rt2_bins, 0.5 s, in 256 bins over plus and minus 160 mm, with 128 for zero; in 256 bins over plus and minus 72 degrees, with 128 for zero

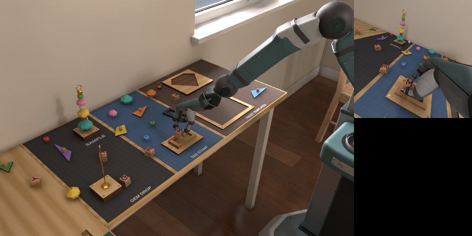R 392 -501 62, 40 2 -92, 4 -100 -1, 11, tips 16 27 124, 15 61 126, 6 45 63. Base. Camera 1087 173 784, -58 -58 -57, -71 70 1

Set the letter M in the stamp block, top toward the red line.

0 128 126 124 132 130 127 255 128 128 128 128 128 128 128 128 128 128 128 128
